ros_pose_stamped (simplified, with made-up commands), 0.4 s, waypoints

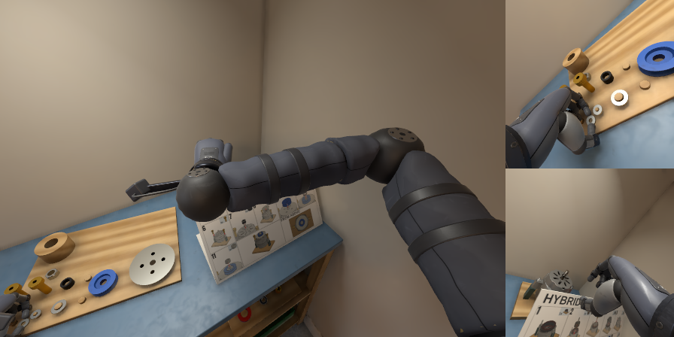R 541 53 321, 58 0 -82, 82 0 58, 20, tips 15 22 124, 15 71 125, 6 43 74, -10 41 66, -22 39 59. L 361 537 10, 1 0 -100, -95 -31 0, 9, tips 17 -27 107, 19 -58 108, 6 -44 65, -10 -40 58, -22 -41 53. Base. Camera 137 -8 617, 79 -8 -60, -10 -99 0
right_pose: {position: {x: 0.5406, y: 0.0533, z: 0.3214}, orientation: {x: 0.674, y: 0.674, z: 0.214, w: 0.214}}
right_gripper: {position: 0.0200}
right_thumb: {thumb_x: 0.0151, thumb_y: 0.0223, thumb_z: 0.1239}
right_index: {index_x: 0.0147, index_y: 0.0713, index_z: 0.1252}
right_middle: {middle_x: 0.0062, middle_y: 0.0432, middle_z: 0.0742}
right_ring: {ring_x: -0.0099, ring_y: 0.0405, ring_z: 0.0661}
right_little: {little_x: -0.0217, little_y: 0.0391, little_z: 0.0594}
left_pose: {position: {x: 0.3611, y: 0.5372, z: 0.0104}, orientation: {x: 0.810, y: -0.586, z: 0.004, w: 0.000}}
left_gripper: {position: 0.0087}
left_thumb: {thumb_x: 0.0170, thumb_y: -0.0272, thumb_z: 0.1066}
left_index: {index_x: 0.0189, index_y: -0.0575, index_z: 0.1082}
left_middle: {middle_x: 0.0062, middle_y: -0.0442, middle_z: 0.0655}
left_ring: {ring_x: -0.0097, ring_y: -0.0404, ring_z: 0.0584}
left_little: {little_x: -0.0216, little_y: -0.0408, little_z: 0.0531}
base: {forward: 0.0000, left: 0.0000, turn_left: 0.000}

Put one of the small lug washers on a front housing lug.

right_pose: {position: {x: 0.5403, y: 0.0530, z: 0.3216}, orientation: {x: 0.676, y: 0.675, z: 0.211, w: 0.209}}
right_gripper: {position: 0.0210}
right_thumb: {thumb_x: 0.0149, thumb_y: 0.0219, thumb_z: 0.1239}
right_index: {index_x: 0.0145, index_y: 0.0708, index_z: 0.1252}
right_middle: {middle_x: 0.0058, middle_y: 0.0437, middle_z: 0.0736}
right_ring: {ring_x: -0.0099, ring_y: 0.0406, ring_z: 0.0663}
right_little: {little_x: -0.0210, little_y: 0.0389, little_z: 0.0586}
left_pose: {position: {x: 0.3605, y: 0.5388, z: 0.0258}, orientation: {x: 0.810, y: -0.587, z: 0.000, w: 0.002}}
left_gripper: {position: 0.0044}
left_thumb: {thumb_x: 0.0171, thumb_y: -0.0288, thumb_z: 0.1054}
left_index: {index_x: 0.0189, index_y: -0.0525, index_z: 0.1062}
left_middle: {middle_x: 0.0062, middle_y: -0.0447, middle_z: 0.0650}
left_ring: {ring_x: -0.0106, ring_y: -0.0426, ring_z: 0.0572}
left_little: {little_x: -0.0213, little_y: -0.0408, little_z: 0.0531}
base: {forward: 0.0000, left: 0.0000, turn_left: -0.001}
